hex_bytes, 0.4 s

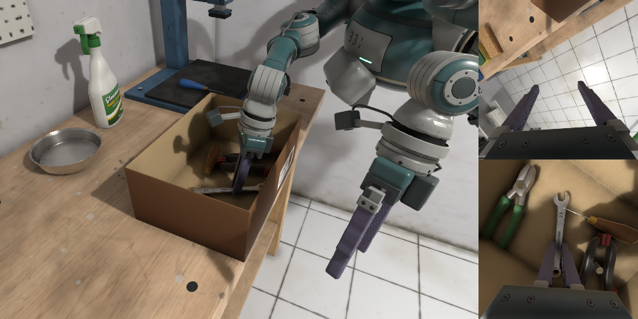R 18 468 499, -19 98 -11, -11 9 99, 12. L 162 345 249, -24 94 -24, 66 34 67, 80. Camera 1368, 3 62 78, 100 -5 0

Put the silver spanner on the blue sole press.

8E980F48388E82874AFE7800800800800800800000
